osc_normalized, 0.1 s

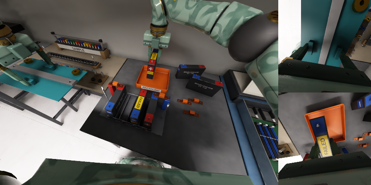R 609 -42 169, -1 1 -100, -21 -98 -1, 34. L 422 419 207, 0 0 -100, 97 -24 0, 99. Base. Head 4 53. Camera 167 5 453, 60 4 -80, 7 -100 0

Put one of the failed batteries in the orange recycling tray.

[0.014, -0.005, -0.053, 0.000, 0.000, 0.000, 1.00, 0.000, 0.000, 0.000, 0.000, 0.000, 0.000, -0.62, 0.000, 0.000, 0.000, 0.000, 0.000]
